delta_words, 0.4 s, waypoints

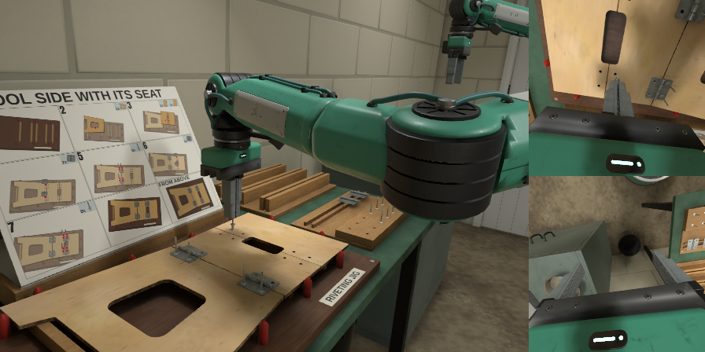R 580 18 1205, 0 100 0, -59 0 -81, 110. L -51 255 656, 0 100 0, -59 0 -81, 1. Base. Camera 338, 1 27 96, 100 -4 0

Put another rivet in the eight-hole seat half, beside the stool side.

R away 1 L left 68 down 2 near 40 tipaway 0 close 1 B500500500
